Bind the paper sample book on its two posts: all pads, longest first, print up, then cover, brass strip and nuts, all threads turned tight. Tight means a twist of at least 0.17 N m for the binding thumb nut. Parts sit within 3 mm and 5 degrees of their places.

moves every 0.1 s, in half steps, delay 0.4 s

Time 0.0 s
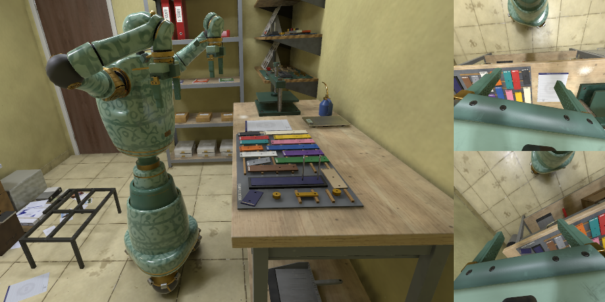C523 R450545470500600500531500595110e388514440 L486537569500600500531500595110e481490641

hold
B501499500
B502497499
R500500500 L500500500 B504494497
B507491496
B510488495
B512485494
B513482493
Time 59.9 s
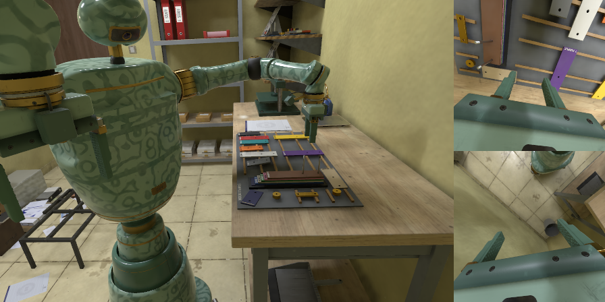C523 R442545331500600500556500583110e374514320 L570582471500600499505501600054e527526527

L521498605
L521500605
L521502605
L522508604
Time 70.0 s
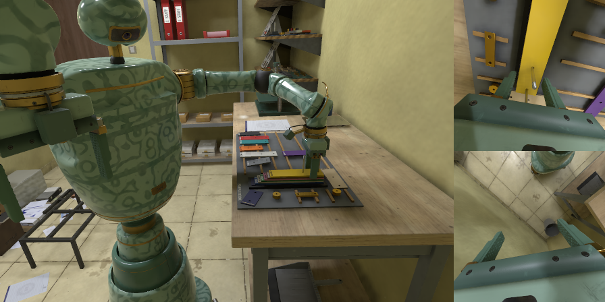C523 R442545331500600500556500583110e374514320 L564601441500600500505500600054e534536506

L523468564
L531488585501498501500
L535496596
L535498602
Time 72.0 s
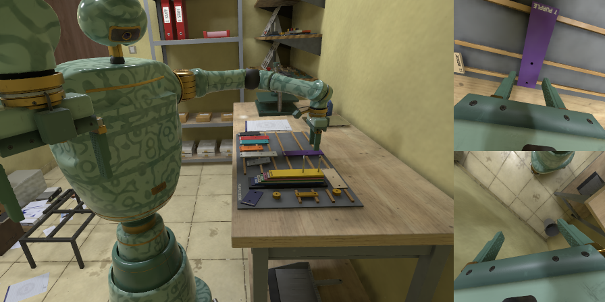C523 R442545331500600500556500583110e374514320 L583602495500600500504500600054e524537535

L500522500
L499512499
hold
hold
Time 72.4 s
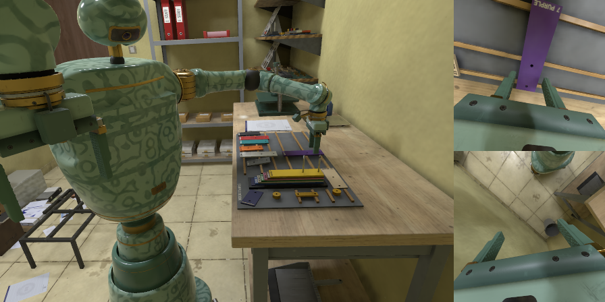C523 R442545331500600500556500583110e374514320 L583606495500600500504500600054e524539535

hold
L499498501500500500481
hold
hold
L500500500
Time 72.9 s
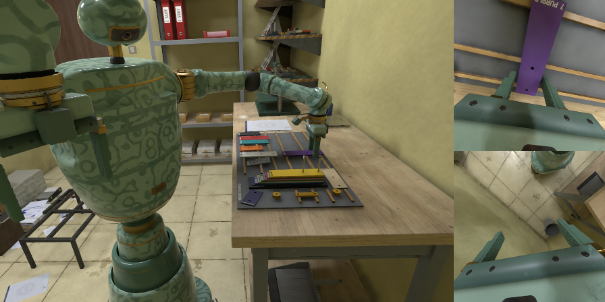C523 R442545331500600500556500583110e374514320 L583608495500600500504500600054e524540534

L500486500
L500462497
L497438492
L493424483e499472501
L489424474e505470494
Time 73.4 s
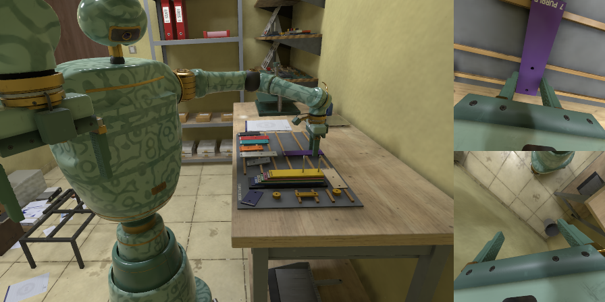C523 R442545331500600500556500583110e374514320 L583608495500600500504500600044e524540534

L487432464
L483444453
L480454442
L474466433
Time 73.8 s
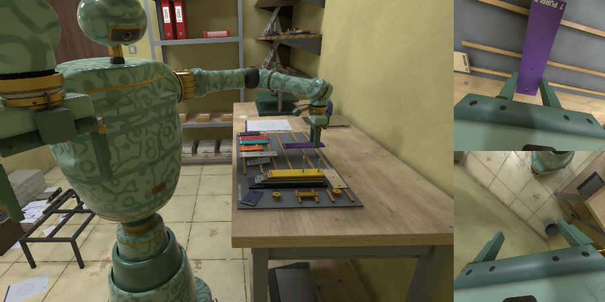C523 R442545331500600500556500583110e374514320 L583597493501600500504500600044e524536535

L470474422
L469484412
L465492404
L462498399
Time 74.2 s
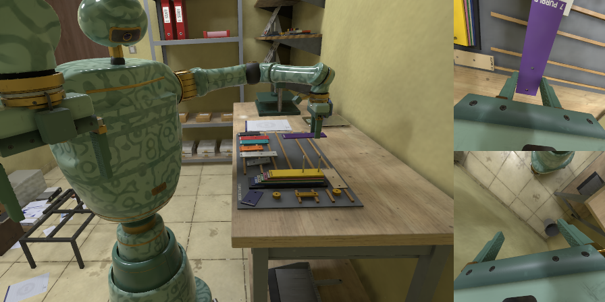C523 R442545331500600500556500583110e374514320 L579585484500600500504500600044e525531532

L462500399
L464502408
L470506422
L479512443
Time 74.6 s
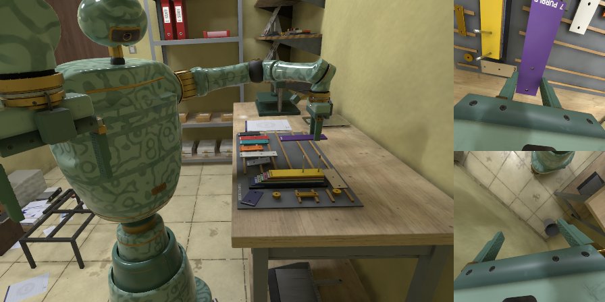C523 R442545331500600500556500583110e374514320 L573581466500600500504500600044e529529523

L485516465
L493514483
L497506494
hold
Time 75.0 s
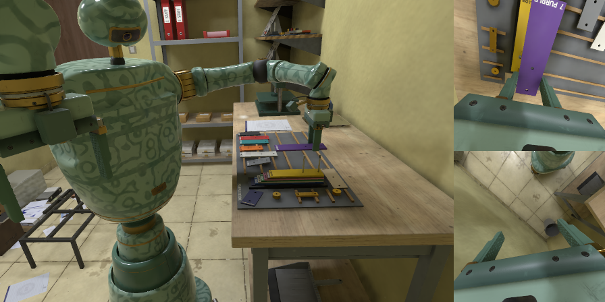C523 R442545331500600500556500583110e374514320 L566582446500600500504500600044e533528510

hold
hold
L499502501500502500500
L499506501
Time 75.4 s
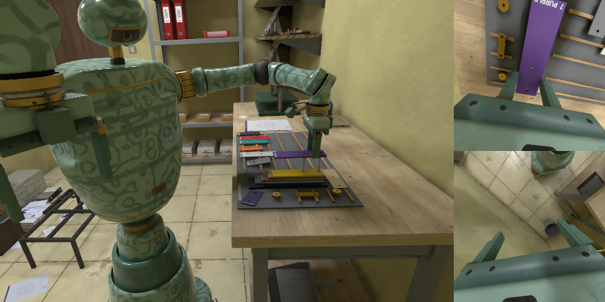C523 R442545331500600500556500583110e374514320 L564585441500600500504500600044e534529507

L499510501
L499510501
L500510500
L500510500
L499510501
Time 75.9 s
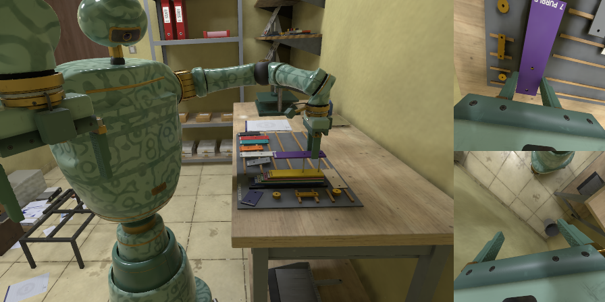C523 R442545331500600500556500583110e374514320 L564585441500600500505500600044e534529507

L499510501
L499508501
hold
hold
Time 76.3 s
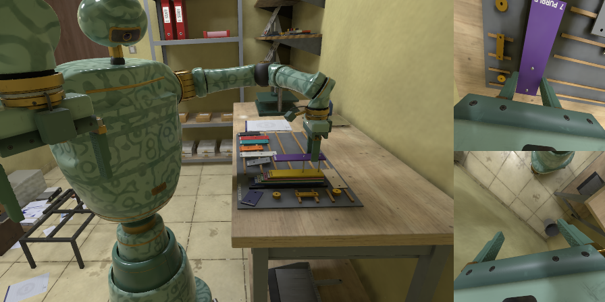C523 R442545331500600500556500583110e374514320 L564588441500600500505500600044e534530507

hold
L500516500
L500534500
L499542501
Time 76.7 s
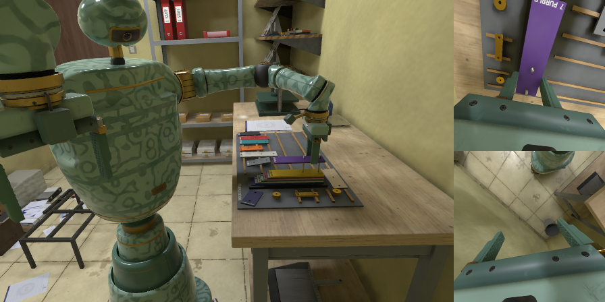C523 R442545331500600500556500583110e374514320 L564589441500600500505500600044e534531507

L499540501
L499530501
L499520499
L500510500
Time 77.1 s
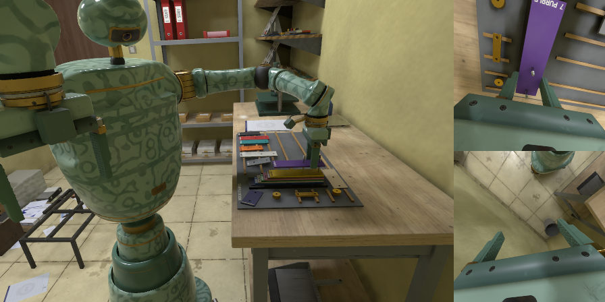C523 R442545331500600500556500583110e374514320 L564594441500600500505500600044e534533507

hold
L499498501
hold
L499500501500500500510
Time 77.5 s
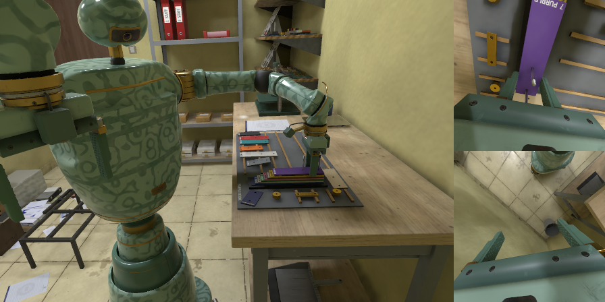C523 R442545331500600500556500583110e374514320 L564600441500600500505500600044e534536506

L500500500
hold
hold
L499494501
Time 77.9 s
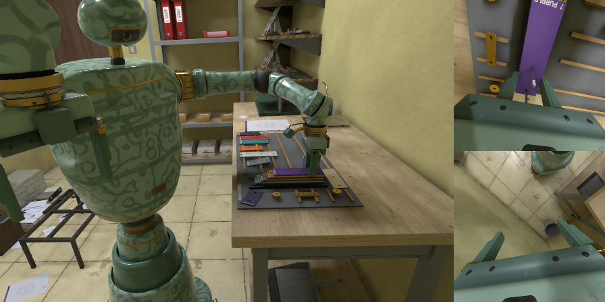C523 R442545331500600500556500583110e374514320 L564600441500600500505500600044e534536506

L499474501
L499450501
L496428504
L494422513
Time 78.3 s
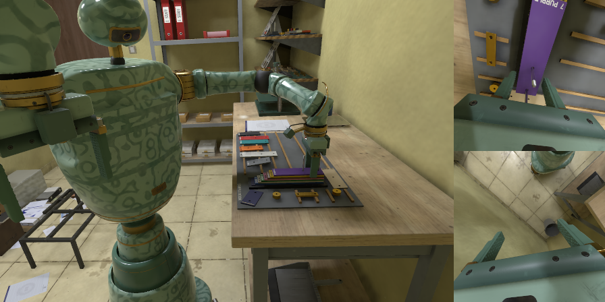C523 R442545331500600500556500583110e374514320 L564600441500600500505500600054e534536506

L483440536
L471464562
L462484584
L455494594
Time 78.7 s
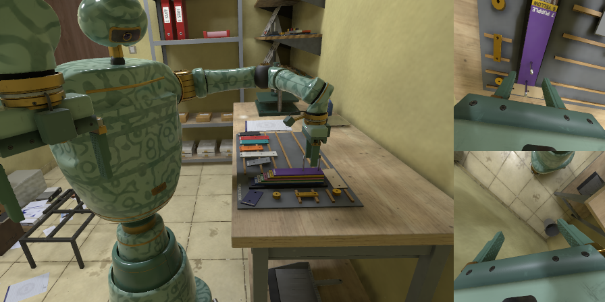C523 R442545331500600500556500583110e374514320 L563589442500600500505500600054e534532507

L453500600
L453500600
L451508599501498501500
L454522596
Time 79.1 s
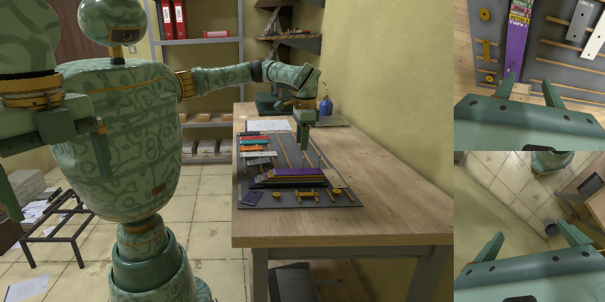C523 R442545331500600501556500583110e374514320 L557582456500600500505500600054e531528520

L458542589
L460558580
L465566568
L472564558
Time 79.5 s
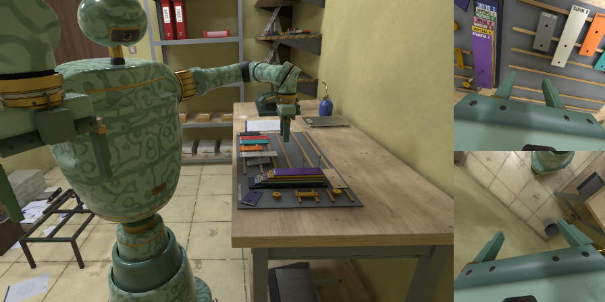C523 R442545331500600501556500583110e374514320 L547583476501600499504501600054e520531540

L480550544
L485534529
L492516515
hold
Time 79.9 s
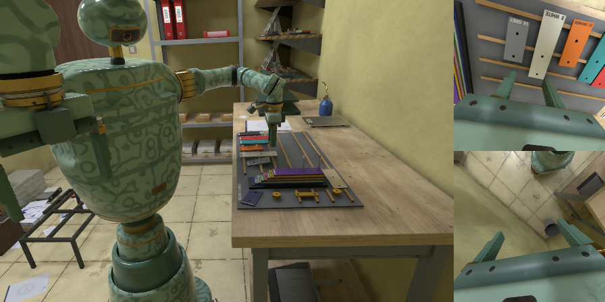C523 R442545331500600501556500583110e374514320 L539596491500600500504500600054e507536554

hold
L500500500
L500502500
L499516499
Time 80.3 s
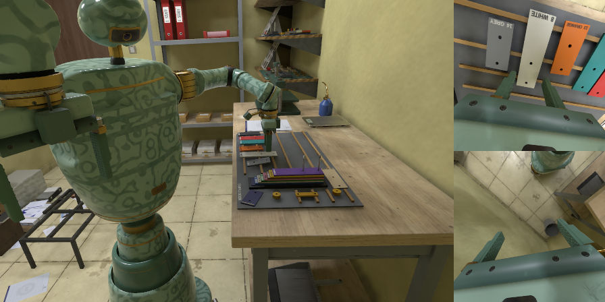C523 R442545331500600500556500583110e374514320 L537602497500600500504500600054e501537559

L499530499
L499532499
L500524500
L499514501
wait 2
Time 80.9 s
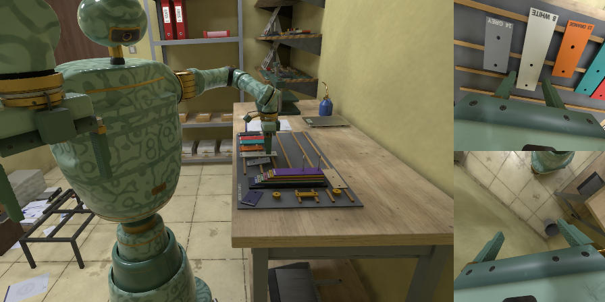C523 R442545331500600500556500583110e374514320 L537605496500600500504500600054e502537558

hold
L500498500500500500481
hold
hold
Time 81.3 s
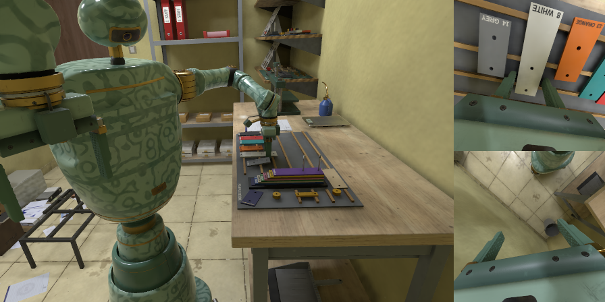C523 R442545331500600500556500583110e374514320 L537609496500600500504500600054e502537558

hold
L500486500
L500464497
L502444491
L506432487
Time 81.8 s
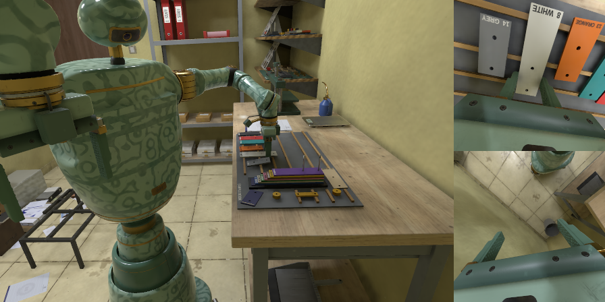C523 R442545331500600500556500583110e374514320 L537609496500600500504500600044e502537558

L512432478
L514436470
L518444459
L523452451
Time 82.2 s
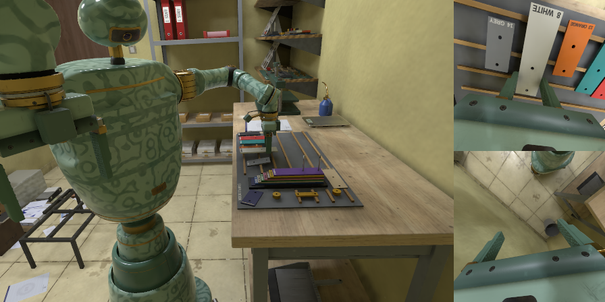C523 R442545331500600500556500583110e374514320 L537602496500600500504500600044e502537558

L528462442e550482453
L532470435e552476445
L536480424e555478436
L540490417e554480428
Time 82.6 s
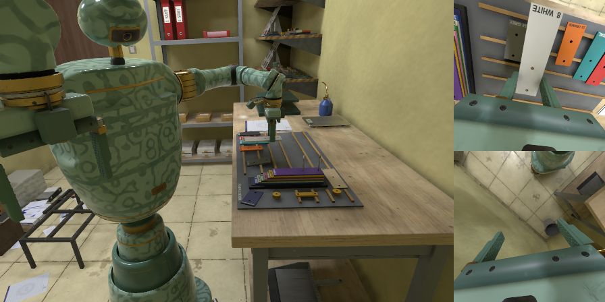C523 R442545331500600500556500583110e374514320 L540589490500600500504500600044e507535554

L543494410
L545496406
L543500407
L541502413497502497500
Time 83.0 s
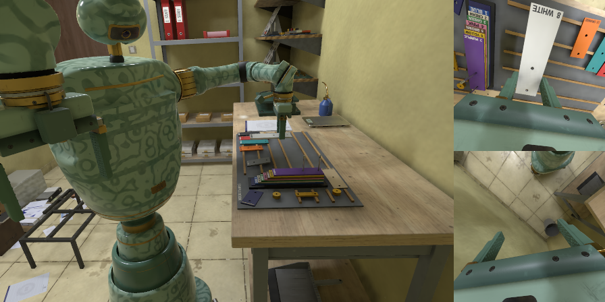C523 R442545331500600500556500583110e374513320 L547582476499600500504500600044e519531542

L536506422
L532508435
L523514453
L514518472
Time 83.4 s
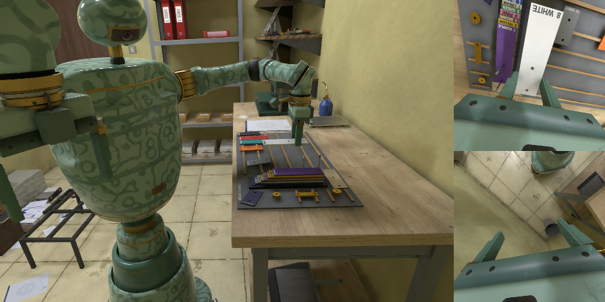C523 R442545331500600500556500583110e374514320 L556581457499600501504499600044e529528523

L505516488
hold
L500500500
hold
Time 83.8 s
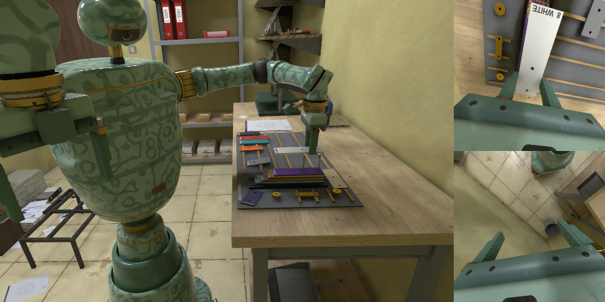C523 R442545331500600500556500583110e374514320 L563583443500600500504500600044e534528509

hold
L499502501
L499506501
L499508501
L500510500
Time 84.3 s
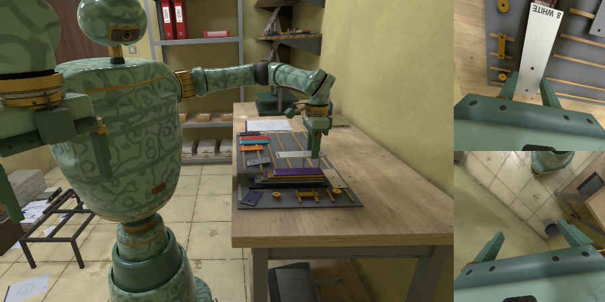C523 R442545331500600500556500583110e374514320 L564585441500600500504500600044e534529507

L500510500
L499510501
L499510501
L499510501
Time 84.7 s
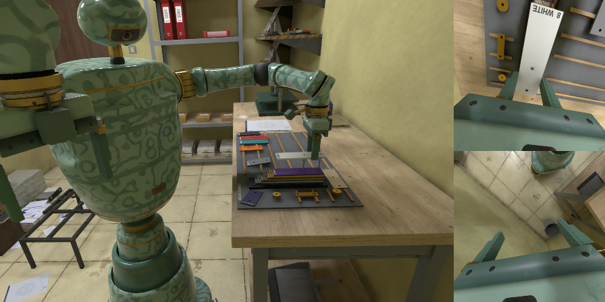C523 R442545331500600500556500583110e374514320 L564586441500600500505500600044e534530507

L500508500
hold
hold
hold
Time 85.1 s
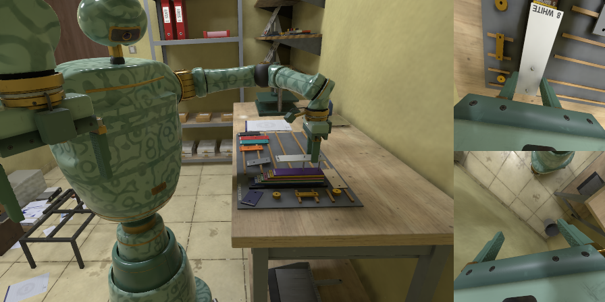C523 R442545331500600500556500583110e374514320 L564589441500600500505500600044e534531507

L499514501
L499530501
L500538500
L500534500
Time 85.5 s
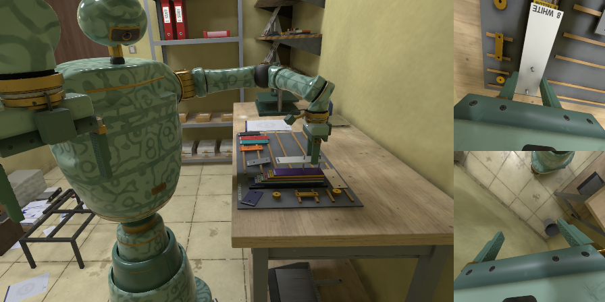C523 R442545331500600500556500583110e374514320 L564590441500600500505500600044e534532507

L499526501
L499518501
hold
L500502500
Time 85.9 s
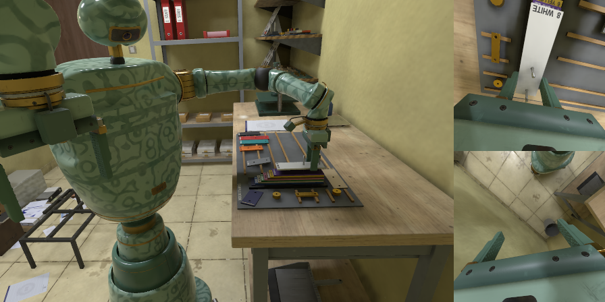C523 R442545331500600500556500583110e374514320 L564596441500600500504500600044e534534507

hold
hold
L500500500500500500510
hold
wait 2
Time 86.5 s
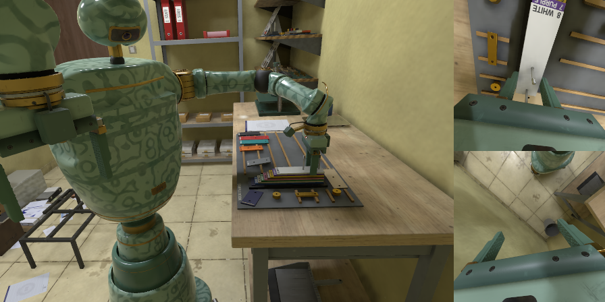C523 R442545331500600500556500583110e374514320 L564599441500600499504501600044e534536507

L497486500
L499464501
L499440504
L498424509
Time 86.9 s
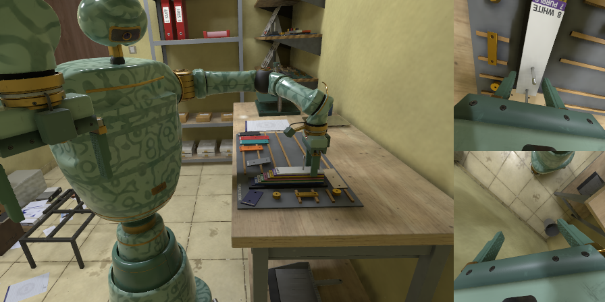C523 R442545331500600500556500583110e374514320 L564599441500600500504500600054e534536506

L492432527
L485456556
L479478580
L475490596
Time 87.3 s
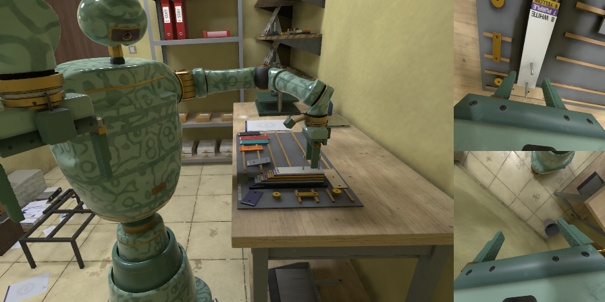C523 R442545331500600500556500583110e374514320 L564591442500600499505501600054e534533507

L473498605
L472500606
L472500606501498501500
L470500605
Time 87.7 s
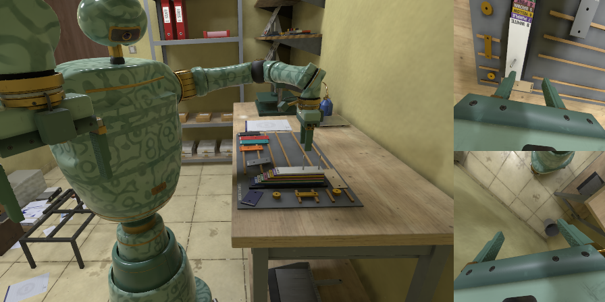C523 R442545331500600501556500583110e374514320 L560582454501600499505501600054e531529518

L470500605
L472500606
L472500606
L472500606
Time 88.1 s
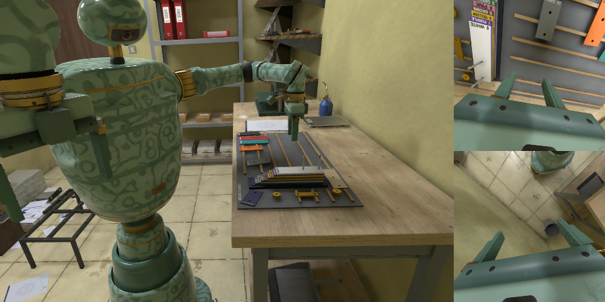C523 R442545331500600501556500583110e374514320 L554582476501600499504501600054e522531538

L472500606
L472500606
L470506605e420524544
L470514605e421526537
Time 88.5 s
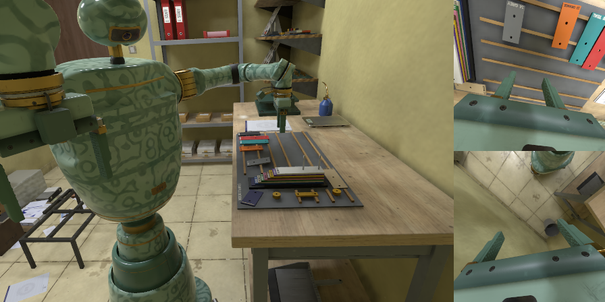C523 R442545331500600501556500583110e374514320 L548582498501600499504501600054e507534554

L473532599e426528528
Re500498500 L476552589e432532519
L479566578501500501500e441536512
L481566566e452536505
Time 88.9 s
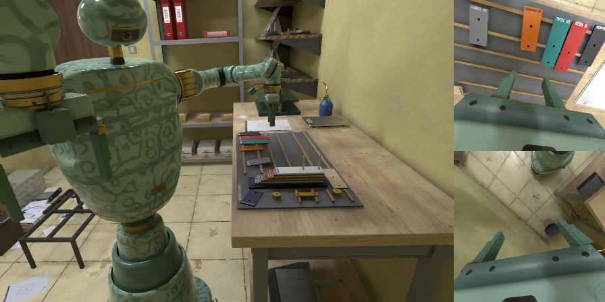C523 R442545331500600501556500583110e374514320 L542583520501600499504501600054e489538565

L484556553e463532502
L489540536e473526500
L494524522
hold
